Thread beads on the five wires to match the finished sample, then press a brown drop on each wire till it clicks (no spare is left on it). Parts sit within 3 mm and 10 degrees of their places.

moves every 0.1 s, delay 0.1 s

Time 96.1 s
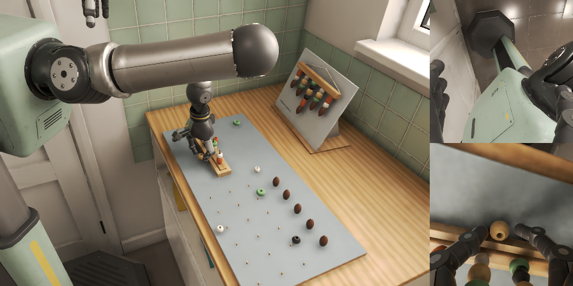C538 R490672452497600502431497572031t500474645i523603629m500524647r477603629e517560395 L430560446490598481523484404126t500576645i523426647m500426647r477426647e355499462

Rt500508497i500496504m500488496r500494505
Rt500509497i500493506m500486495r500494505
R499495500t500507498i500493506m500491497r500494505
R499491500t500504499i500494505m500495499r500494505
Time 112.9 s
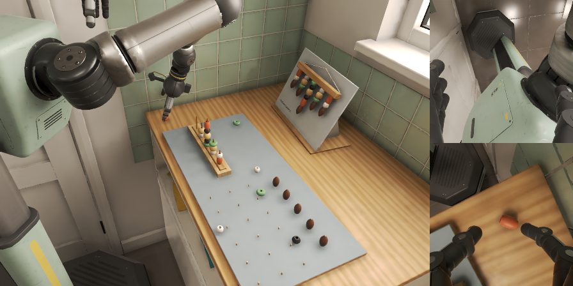C538 R456667510465594503501497600046t500467645i523595635m500531646r477602629e503555450 L430560446490598481523484404126t500576645i523426647m500426647r477426647e355499462

R495502504501519504500i500511491e507505491
R495501504501518504500i500512490e507504490
R496501503502518505500i500509492e507504489
R496500503502517504500i500509492e507503489
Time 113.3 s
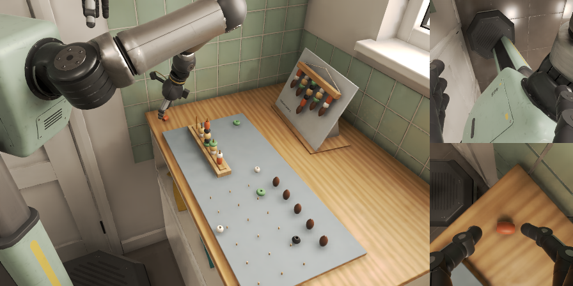C538 R455669511461591514529498596046t500467645i523598633m500531646r477602629e506556446 L430560446490598481523484404126t500576645i523426647m500426647r477426647e355499462

R497499502501510502500i500508492
Ri500504496
R499499499i500499500
Ri500498502
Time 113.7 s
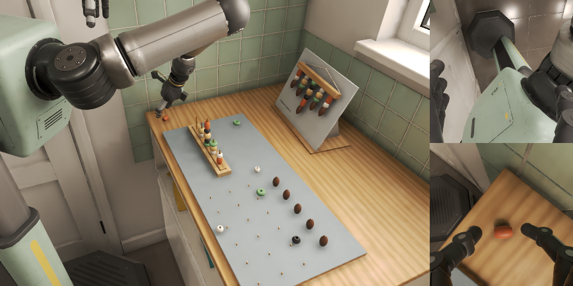C538 R454669512461590520541497591046t500467645i523605627m500531646r477602629e508557443 L430560447490598481523484404126t500576645i523426647m500426647r477426647e355499462

hold
Ri500502498
R500503499t500503500i500501499m500497500
R503512500i500499500m500495499r500499501e496499508
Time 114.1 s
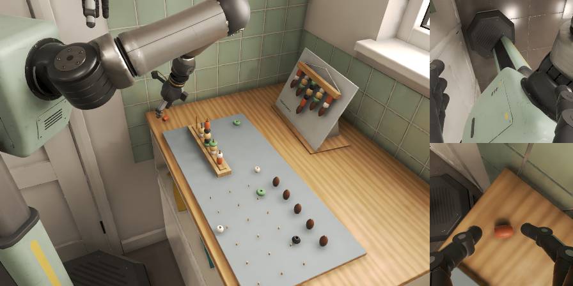C538 R454669512461590520541497591046t500467645i523602629m500531646r477602629e508557443 L430560446490598481523484404126t500576645i523426647m500426647r477426647e355499462

R503517501t500501500i500501499m500499500r500501500e492497514
R501515501t500502500m500498500r500500501e491496514
R499510499t500501500i500503498m500500501e494497509
R499503499i500503497r500499500e498501504
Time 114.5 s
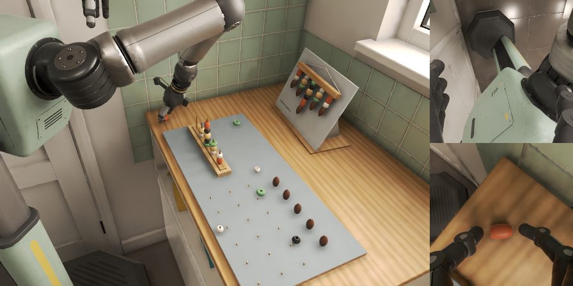C538 R455676512461590520541498591041t500469645i523600631m500528646r477602629e505556447 L430560447490598481523484404126t500576645i523426647m500426647r477426647e355499462

R499500499i500502498e500501501
Ri500501499r500501499e500502501
hold
R499500500t500504500m500496500
R499503500t500507500m500492500e497499504
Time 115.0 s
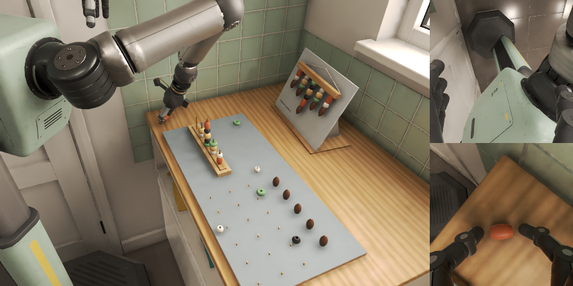C538 R455676512461590520541497591041t500470645i523603629m500528647r477603629e505556448 L430560446490598481523484404126t500576645i523426647m500426647r477426647e355499462

Rt500510500m500489500e496498505
R500503500t500511500m500494500
Rt500506500m500494500
Rt500506500
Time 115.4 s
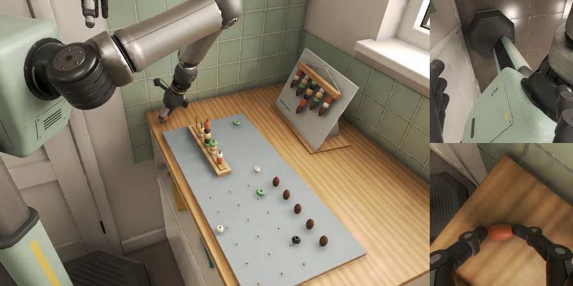C538 R455676512460590520541498591026t500475645i523603629m500519647r477603629e504556449 L430560446490598481523484404126t500576645i523426647m500426647r477426647e355499462

R500501501t500502499m500497499
R500497500501501499500t500506498i500498502m500493497r500498502
R500491500t500509497i500494505m500488495r500495504
R499483499r500494505
